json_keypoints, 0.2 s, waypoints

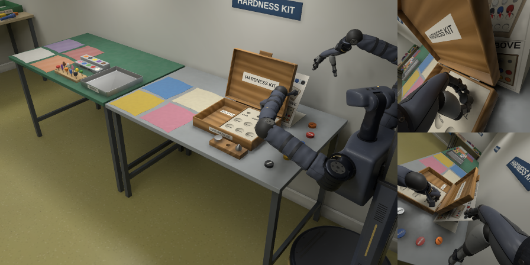R 408 -229 360, 0 0 -100, 100 0 0, 96, tips 15 -12 123, 21 106 124, 4 106 125, -13 107 122, -28 104 102. L 599 -69 85, 0 0 -100, -91 42 0, 19, tips 15 -29 124, 25 -62 126, 6 -63 125, -10 -43 56, -22 -41 51. Base. Camera -400 1415 1123, 61 -58 -55, -69 -72 -1
{"right": {"points": [407.7, -229.2, 479.8, 349.6, -229.2, 359.9, 465.6, -229.1, 359.8], "thumb": [14.9, -12.0, 123.1], "index": [21.1, 105.6, 124.2], "middle": [3.9, 106.3, 125.3], "ring": [-12.5, 106.7, 121.6], "little": [-28.2, 104.4, 102.2]}, "left": {"points": [598.5, -68.6, 204.6, 581.0, -60.4, 84.6, 616.0, -76.7, 84.6], "thumb": [15.1, -29.0, 124.1], "index": [24.7, -61.9, 125.6], "middle": [5.5, -63.1, 124.6], "ring": [-9.9, -43.3, 55.9], "little": [-21.7, -41.5, 51.0]}, "base": [0.0, 0.0, 0.000]}

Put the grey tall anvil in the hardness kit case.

{"right": {"points": [407.3, -229.1, 480.1, 349.2, -229.0, 360.1, 465.2, -229.0, 360.0]}, "left": {"points": [598.4, -68.5, 205.4, 586.5, -63.0, 85.4, 610.3, -74.1, 85.4], "thumb": [15.6, -28.3, 124.1], "index": [24.7, -62.0, 125.7], "middle": [5.5, -63.2, 124.7], "ring": [-10.1, -43.1, 55.5], "little": [-21.2, -41.2, 51.2]}, "base": [-0.2, 0.0, 0.000]}
